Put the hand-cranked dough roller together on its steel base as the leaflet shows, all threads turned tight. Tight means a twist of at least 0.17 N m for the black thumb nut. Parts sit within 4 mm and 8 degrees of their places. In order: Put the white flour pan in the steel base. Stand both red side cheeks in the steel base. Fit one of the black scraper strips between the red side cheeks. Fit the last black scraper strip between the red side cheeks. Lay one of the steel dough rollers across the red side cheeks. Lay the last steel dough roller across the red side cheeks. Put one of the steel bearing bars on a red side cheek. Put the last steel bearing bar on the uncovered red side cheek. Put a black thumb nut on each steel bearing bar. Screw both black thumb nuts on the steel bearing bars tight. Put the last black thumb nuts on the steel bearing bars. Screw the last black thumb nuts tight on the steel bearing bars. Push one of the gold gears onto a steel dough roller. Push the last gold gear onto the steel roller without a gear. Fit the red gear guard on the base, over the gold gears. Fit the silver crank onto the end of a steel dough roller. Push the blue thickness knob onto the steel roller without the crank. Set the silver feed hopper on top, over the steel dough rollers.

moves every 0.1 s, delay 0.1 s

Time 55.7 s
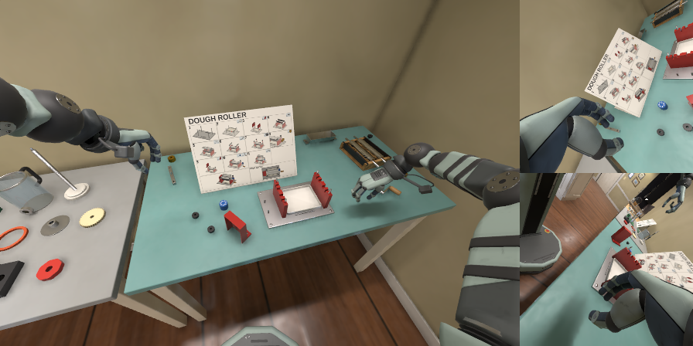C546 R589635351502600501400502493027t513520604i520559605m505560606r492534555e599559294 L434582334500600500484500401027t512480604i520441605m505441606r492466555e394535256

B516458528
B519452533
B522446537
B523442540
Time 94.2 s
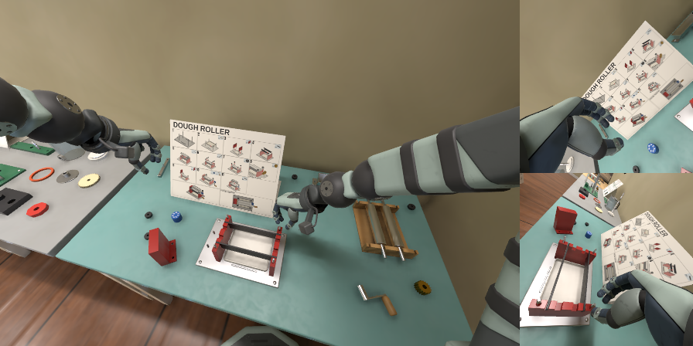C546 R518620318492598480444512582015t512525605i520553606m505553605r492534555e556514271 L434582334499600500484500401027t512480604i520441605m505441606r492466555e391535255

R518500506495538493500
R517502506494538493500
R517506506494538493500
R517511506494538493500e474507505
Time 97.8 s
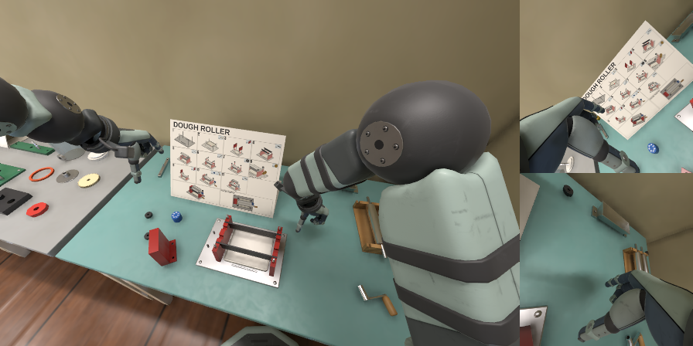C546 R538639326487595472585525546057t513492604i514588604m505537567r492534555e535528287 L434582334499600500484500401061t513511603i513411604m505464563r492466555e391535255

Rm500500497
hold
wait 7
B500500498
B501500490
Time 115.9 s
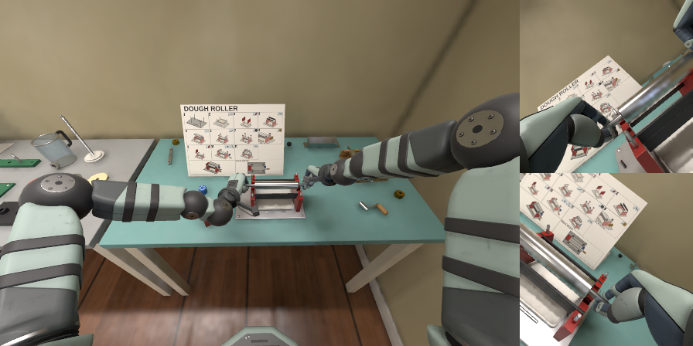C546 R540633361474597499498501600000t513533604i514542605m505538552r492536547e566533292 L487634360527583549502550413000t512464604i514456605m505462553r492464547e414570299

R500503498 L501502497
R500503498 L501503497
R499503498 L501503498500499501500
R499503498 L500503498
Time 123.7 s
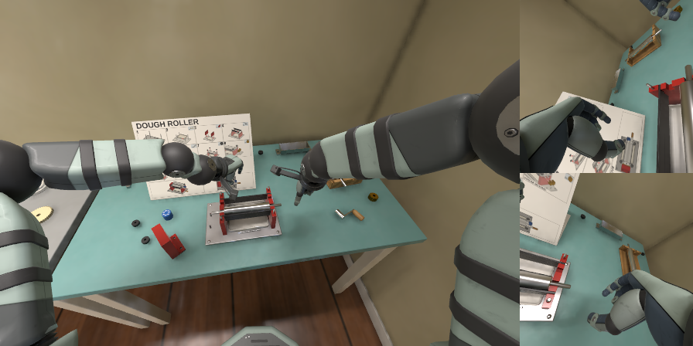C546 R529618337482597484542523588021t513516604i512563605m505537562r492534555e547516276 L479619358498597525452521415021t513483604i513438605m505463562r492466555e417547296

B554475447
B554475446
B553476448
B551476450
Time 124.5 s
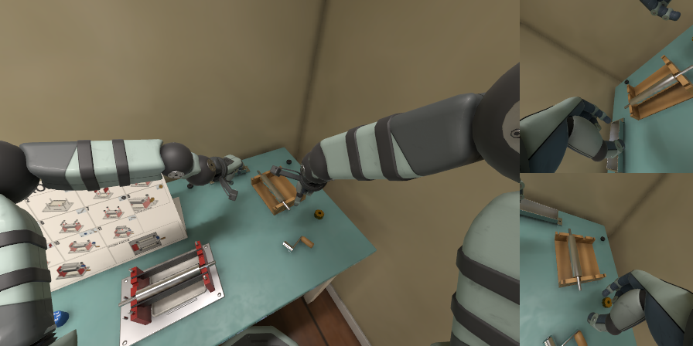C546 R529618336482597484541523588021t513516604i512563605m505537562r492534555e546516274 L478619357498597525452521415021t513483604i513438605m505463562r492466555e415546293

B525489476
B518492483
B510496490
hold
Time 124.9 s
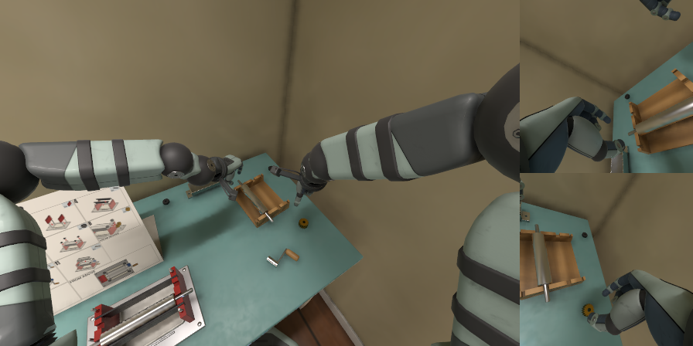C546 R529618336482597484541523588021t513516604i512563605m505537562r492534555e545516272 L478619357498597525452521415021t513483604i513438605m505463562r492466555e413546290

hold
hold
hold
hold
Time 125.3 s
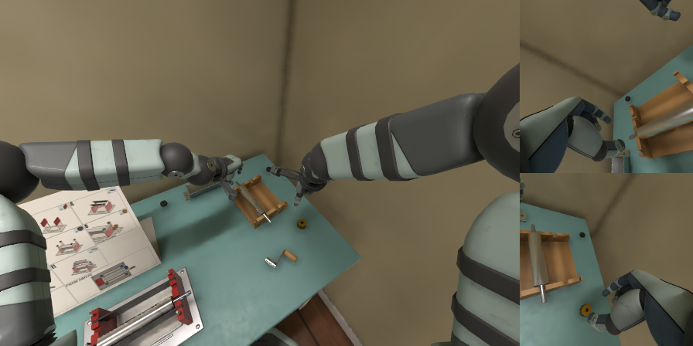C546 R529618337482597484542522588021t513516604i512563605m505537562r492534555e545516274 L479618358498597525452521415021t513483604i513438605m505463562r492466555e414547291

hold
L501499499
hold
hold
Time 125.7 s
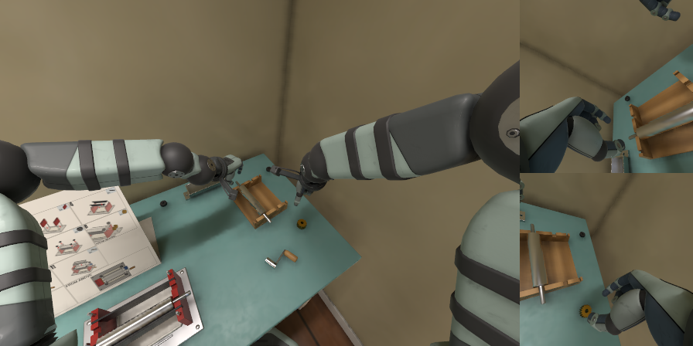C546 R529618337482597484542523588021t513516604i512563605m505537562r492534555e545516273 L479619358498597525452521415021t513483604i513438605m505463562r492466555e414546291

hold
hold
Re514503508
Re528506514
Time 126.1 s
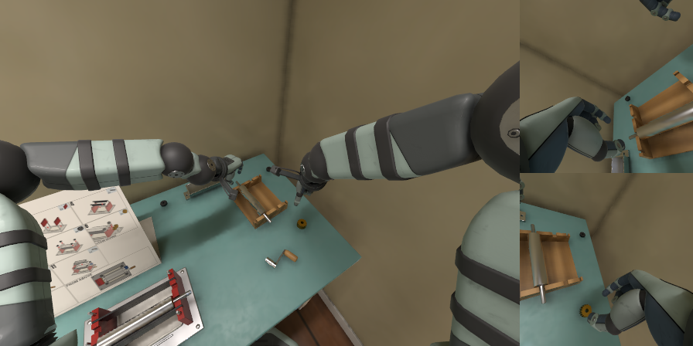C546 R529618337482597484542522588021t513516604i512563605m505537562r492534555e547516274 L479619358498597525452521415021t513483604i513438605m505463562r492466555e414546291

Re535510517
Re534513517
Re532516517
R500499499e530518518
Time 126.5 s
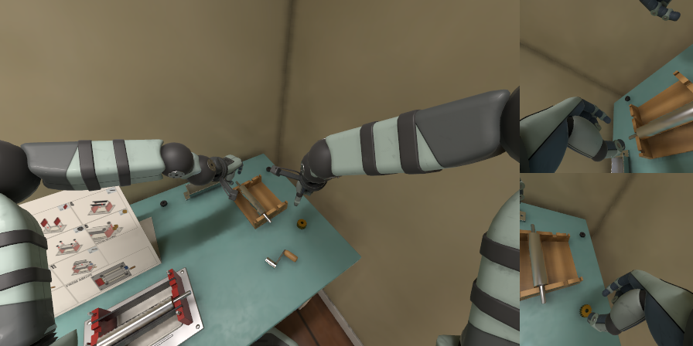C546 R529618337482597484541523588021t513516604i512563605m505537562r492534555e561521280 L479619358498597525452521415021t513483604i513438605m505463562r492466555e414547291

Re527521518
R495504499499503499500e508518518 L500504504498503503500
R487511499496508497500e482514518 L499511512495507507500
R475521500493514494500 L497522525490513513500
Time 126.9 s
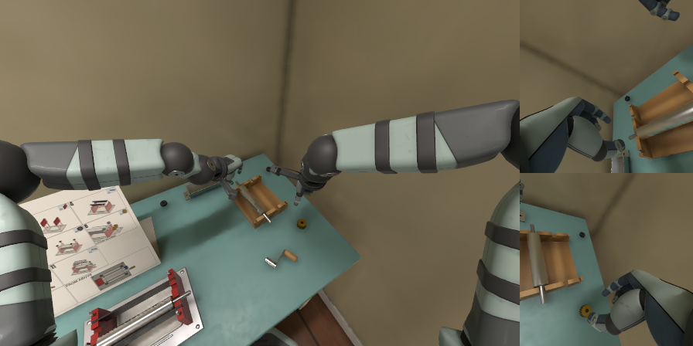C546 R527619337482597483544523587021t513516604i512563605m505537562r492534555e564527288 L478620359496597523449518416021t513483604i513438605m505463562r492466555e415547293

R465531500490520492500 L495531535486518517500
R462534499489521491500 L496534537484520517500e556515526
R468531499491519492500 L497530533485518515500e561518522
R474526498493516493500 L498524527487515513500e561526518
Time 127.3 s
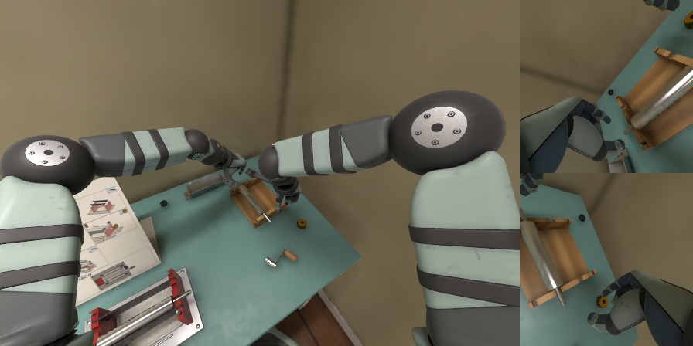C546 R515632336488596473568528568021t513516604i512563605m505537562r492534555e540538296 L477633372478597506429488431021t513483604i513438605m505463562r492466555e436553301

R483524496495511495500 L501522516491510508500e546529513
R491522497 L501520507496505504500
R498515498500501499500 L500514501
hold
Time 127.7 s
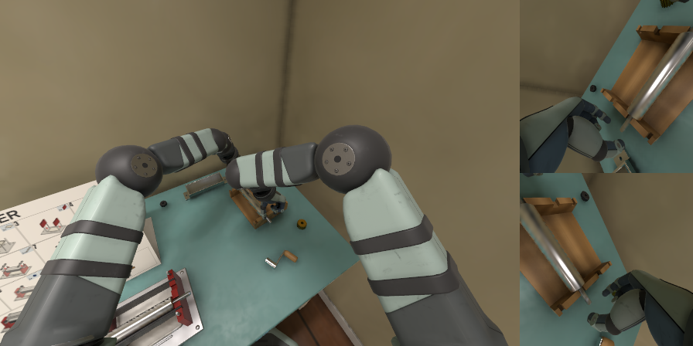C546 R508642336490595469578527557021t513516604i512563605m505537562r492534555e529548298 L475642379468595499422473443021t513483604i513438605m505463562r492466555e448562305

L500500499
R501499499
hold
hold
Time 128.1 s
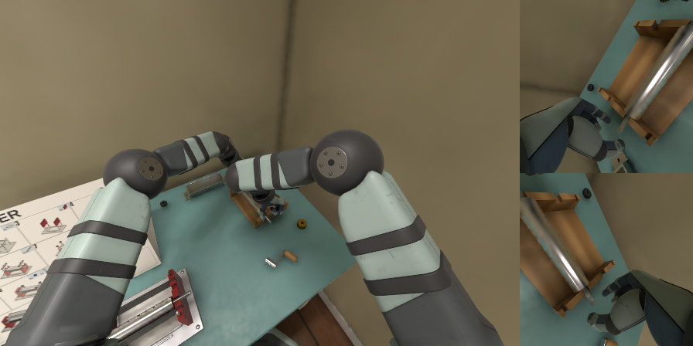C546 R508642336490595470578526557021t513516604i512563605m505537562r492534555e529548298 L476643379468595499423473443021t513483604i513438605m505463562r492466555e448562305

hold
R500510499t500502500i500497500 L499510499t500498500i500503500
R500520499t500504500i500495500 L499519498500501500500t500495500i500505500
R501521499 L500521499i500505500
R501515500500500501500t500504500i500495500 L500515499t500496500i500505500
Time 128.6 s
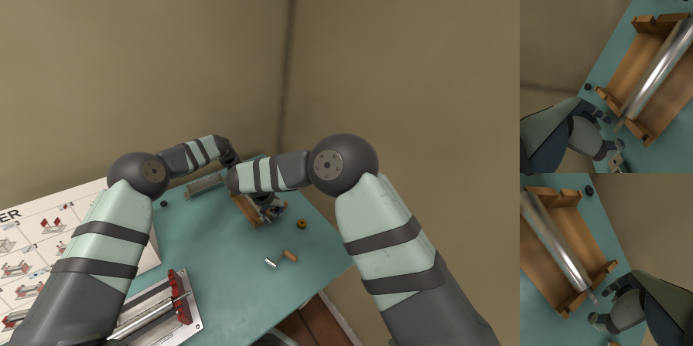C546 R508648336490595469578526557017t513518604i512560605m505537562r492534555e528552300 L475648379468595499422473443016t513481604i513441605m505463562r492466555e448566306

R501509499i500495500 L501508498t500497500i500505500
R501504499t500503500i500495500 L501503498t500497500i500505500
Rt500503500i501495500 L501500498t500497500i500506500
R500500499t500503500i501495500 Lt500496500i500506500
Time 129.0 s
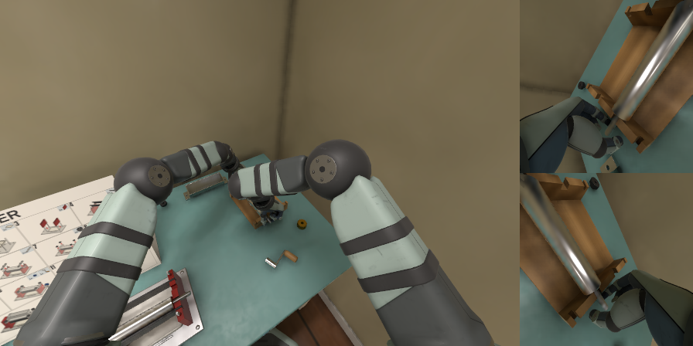C546 R508651336489595469578527557011t513522604i513554605m505537562r492534555e528554301 L475652379468595499422473443010t513477604i513446606m505463562r492466555e449568306

Rt500503500i501495500 Li501506500
Rt500503500i500495500 L500499499t500496500i501506500
Rt500503500i500495500 Lt500496500i501506499
R501499498t499504500i500495500 Lt500496500i501506499
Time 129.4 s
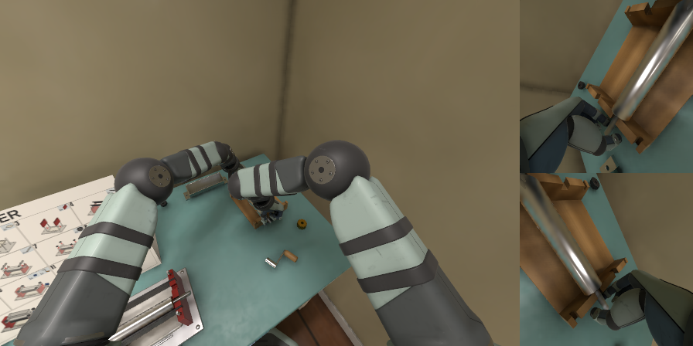C546 R508651336489595469578527557005t513525604i514549606m505537562r492534555e528554300 L475652379468595499422473443002t513473604i514453606m505463562r492466555e449568306

Ri501495500 Lt500496500i500502500
Rt500504500i501495499 Lt500496500i500501500
Rt500504500i500498499 Lt500496500
Rt500504500 Lt500498499i501506498
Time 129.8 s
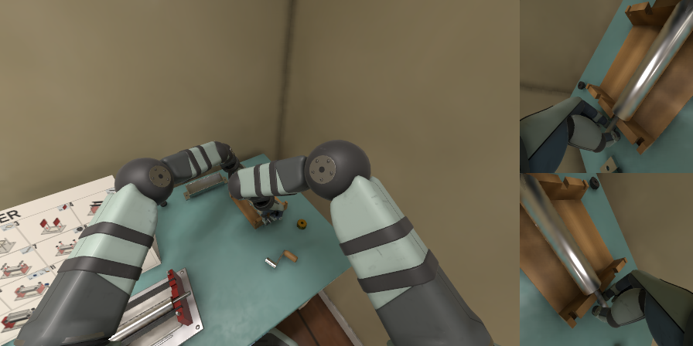C546 R508651336489595469578527557000t512529604i514545606m505537562r492534555e528554300 L475652379468595499422473443000t513470605i514455606m505463562r492466555e449568306

Rt500502500 Lt501492497i502512496m500500498r500500499
Rt500504499i501493498 Lt501486494i503518492m500500497r500500497
Rt501510496i502486495m500500497r500500498 L500498498t501484494i503518492
Rt502515494i503482492 Lm500500497
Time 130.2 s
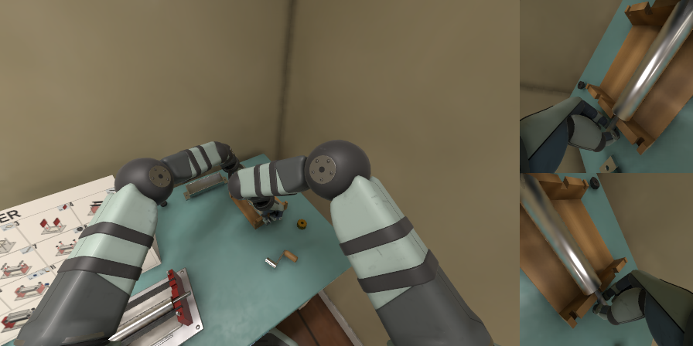C546 R508651336489595469578527557000t512531604i514544605m505537562r492534555e528554300 L475652379468595499422473443000t513468604i515458605m505463560r492466554e449568306

Rr500500497 L500497497t501484494m500500497r500500498
Rt502515494m500500497 Lr500500498
Rr500500498 Lm500500497r500500498
Ri502486493m500500497r500500498
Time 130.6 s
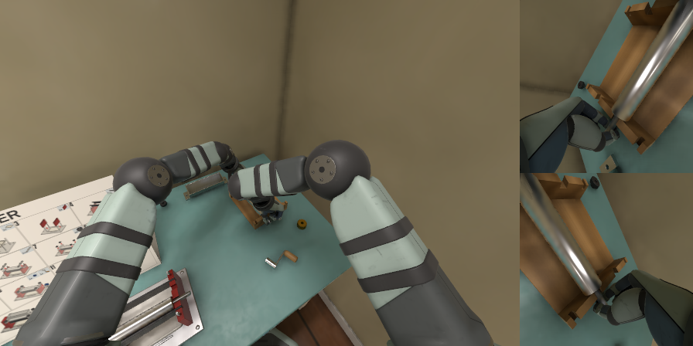C546 R508651336489595469578527557000t513532604i515541605m505537558r492534552e528554300 L475652379468595499422473443000t513468604i515458605m505463557r492466551e448567306

R500495499m500500497r500500498 L501495498t502485494m500500498r500500498
R500488499 L501488498m500500498
R501478499m500500498r500500498 L501478497
R501469498 L501469497m500499498r500499498
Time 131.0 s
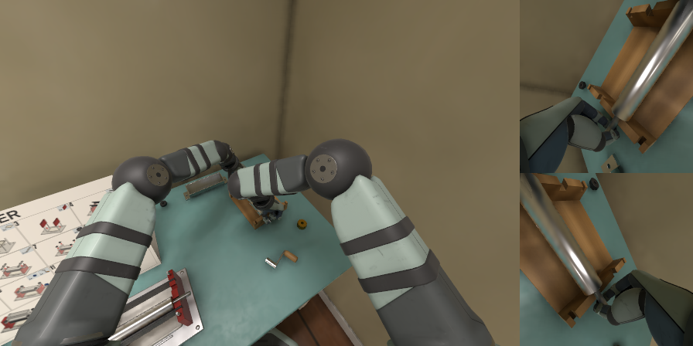C546 R508649336489595469578527557000t513532604i514541604m505537555r492534550e529551299 L475649379468595499422473443000t513468604i515458605m505463555r492466549e448564305

R501466498m500501498r500501498 L501465497
R501469499 L500468497
R500478499 L500478498
R500489499 Lr500499499
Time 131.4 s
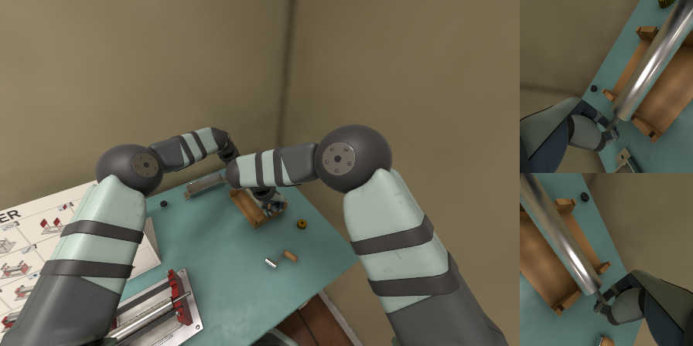C546 R508637336489595470578527557000t513532604i514541604m505538553r492535548e530544296 L475636379468595500422474443000t513468604i515458605m505462553r492465547e447557304

Rr500501499 L501497499
hold
hold
hold
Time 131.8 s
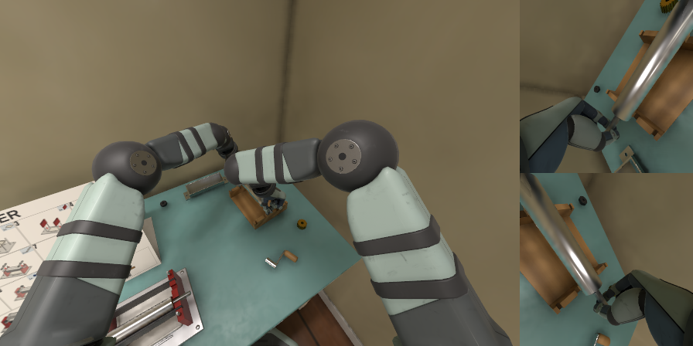C546 R508635336489595469578527557000t513532604i514541604m505538553r492536547e530543296 L475635379468595499422473443000t513468604i515458605m505462553r492464547e448557303

R509496495499496499500 L502498488499495499500
R518494492499490498500 L504499479498490498500
R526492489498486497500 L506498470498486497500
R530491487498483498500 L509498464497483497500
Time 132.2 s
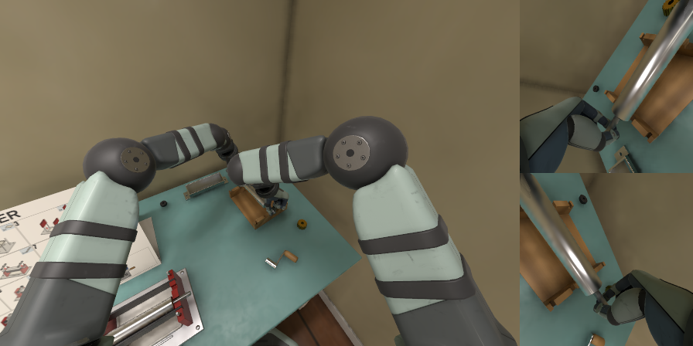C546 R513634334494594467573527563000t513532604i514541604m505538553r492536547e535539295 L476636373470595495427474437000t513468604i515458605m505462553r492464547e444552301

R532491487499483500500 L511497461495481495500e485489494
R533491486500483503500 L513498460493481494500e484493495
R532491486500483505500 L514497459492480493500
R532491487500483506500 L515496457491480492500
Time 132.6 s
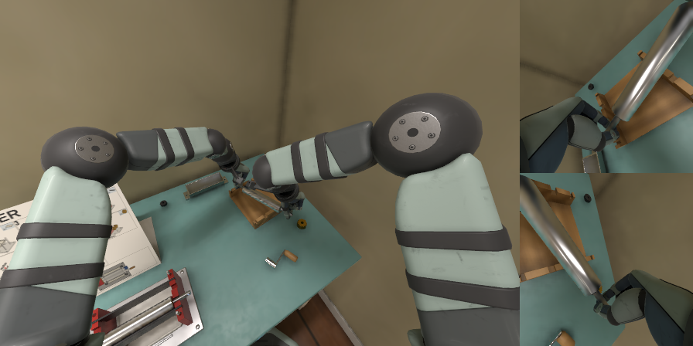C546 R526631329501594465556528578000t512532604i514541604m505538553r492536547e551531292 L481635358481596481445473421000t513468604i515458605m505462553r492464547e437547299

R532491486500484506500 L517495456491480492500
R531491486499484507500e552494485 L519494456492480493500t503484493i502515493
R531491486498484508500 L522493455492479494500
R531492486497485509500 L524491454492479494500
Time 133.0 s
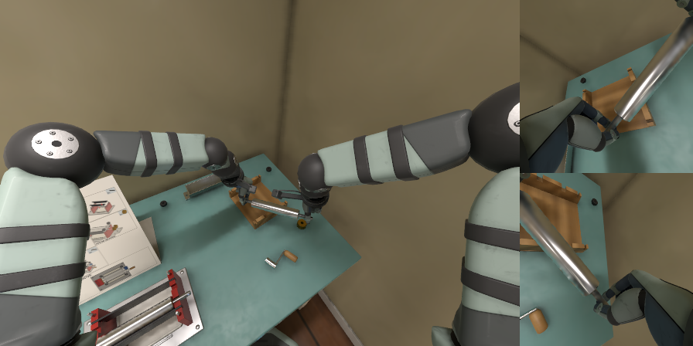C546 R539628324500593464534534588000t512532603i514541604m505538553r492536547e572527285 L488634340498594467466468411000t513467604i515458605m505462553r492464547e433544297

R532492486496485509500 L526490454493480494500
R531492486496485509500 L527489454493480495500
R530491487495485510500 L529488454493480495500
R530492486494485511500 L532486454493479496500e518493499
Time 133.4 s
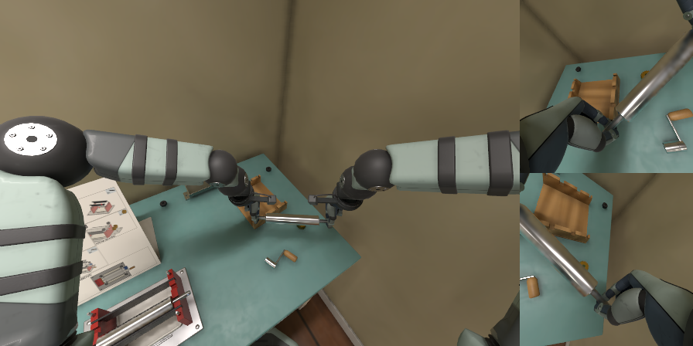C546 R552625318496591459510541591000t512533603i514541604m505538553r492536547e593530274 L499630321516590460491461409000t513467603i515458605m505462553r492464547e435540295

R530492486494485510500 L534484455493480498500
R529492486493485509500 L535483456493481500500
R525492488494486506500 L532484462495485501500
R520494490495488504500 L526486469495488502500
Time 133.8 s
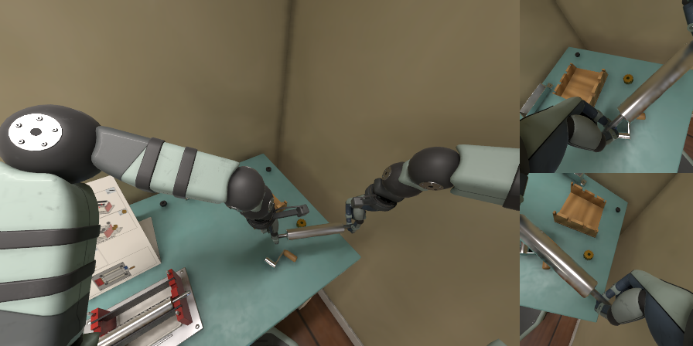C546 R564622313493586450485549586000t512534603i514541604m505538553r492536547e605535264 L513623304529586458515453413000t513466603i515458605m505462553r492464547e446536293

R510495494497493502500 L515491482t504486495
R502497497
R498498499499499500500t504513495i502487494 L500498499500499500500
hold
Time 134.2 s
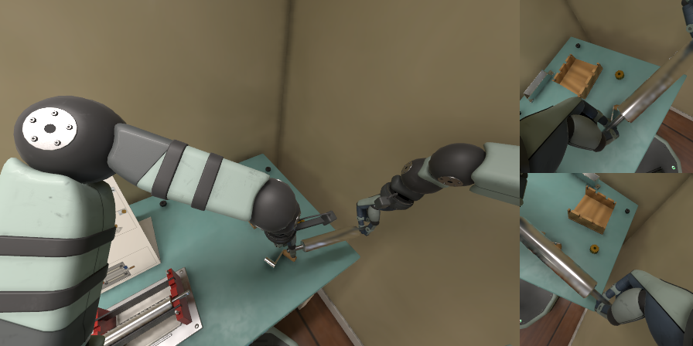C546 R568621312495584447476551583000t512534603i514541604m505538553r492536547e606536262 L518621298531585458523450416000t514467604i515458605m505462553r492464547e451534292

R499499498
hold
hold
Rt504513495i501486493
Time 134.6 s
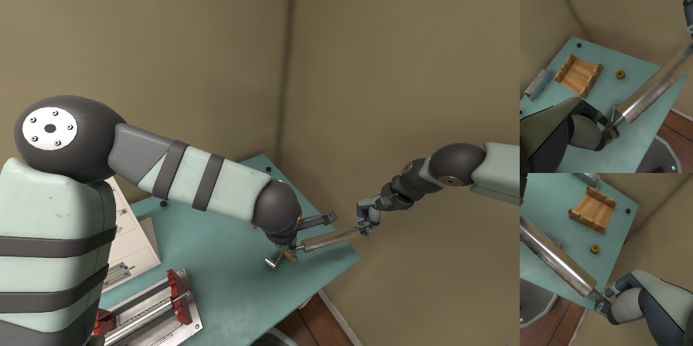C546 R569621311495584446476551582000t513534603i516541605m505538553r492536547e606536262 L518621298531585458524451416000t514467604i515458605m505462553r492464547e451534292

L500499500
B497504501
Rt502513495i503487494 B493510504
B487518507
